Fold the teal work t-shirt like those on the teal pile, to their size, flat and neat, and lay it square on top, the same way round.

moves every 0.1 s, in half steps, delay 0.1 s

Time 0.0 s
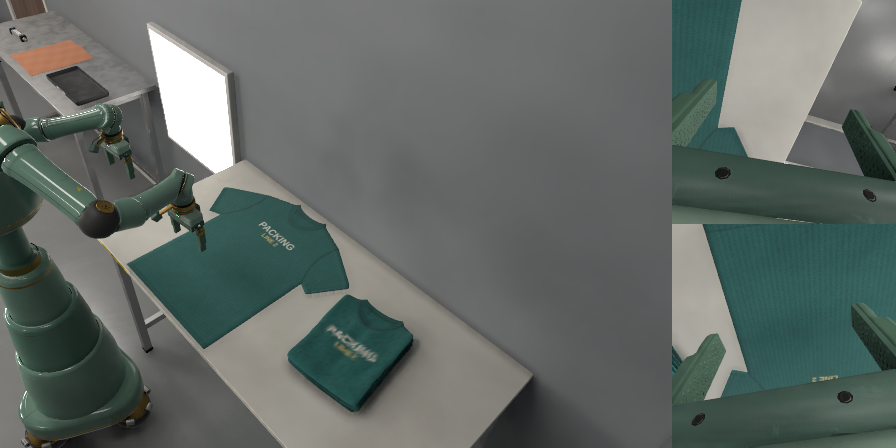C543 R407796540499600500424500565110e377718479 L333795622500600499424501565110e262747608

hold
R510486491501506498500 L507484498501506498500
R525466473501514496500 L518458498501514496500
R537452461501520496500 L529440498504520495500
R540448458503524497500 L532434495504522495500e524478516
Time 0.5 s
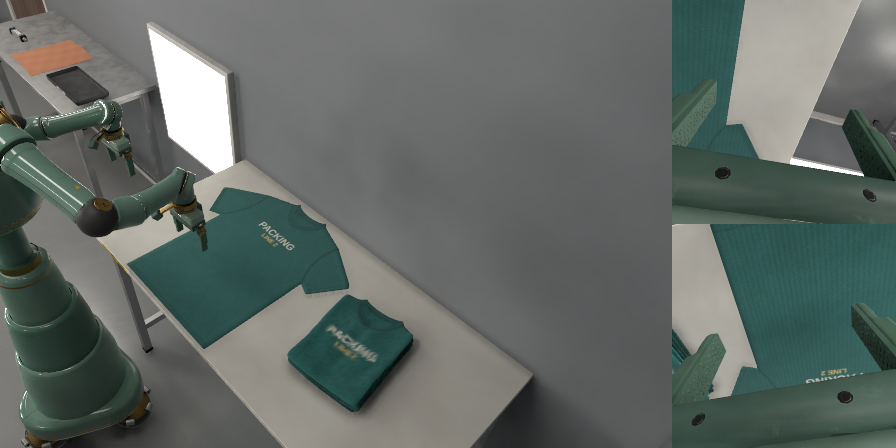C543 R410791537501600500428501569110e378715477 L335790622502600500428502569110e263746608

R542448458503524497500 L530436495504524495500e523476524
R541448460501522496500 L530436499502524494500e523474524
R539448460501522496500 L530436499502524494500e525470529
R539448460501524496500 L531434497502522494500e523462539
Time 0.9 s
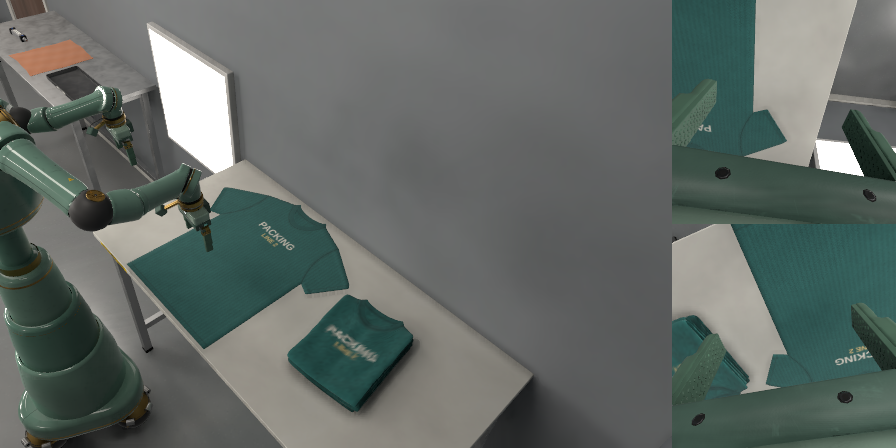C543 R419781528504600501440501580110e379704471 L342777621506600502441502581110e268741611

R542448458501524496500 L529436496504522495500e523456545
R542448458501522496500 L529436496502522494500e523454541
R539448460501522496500 L529436496502522494500e524454537
R539448460502522494500 L531436497502522494500e526450534
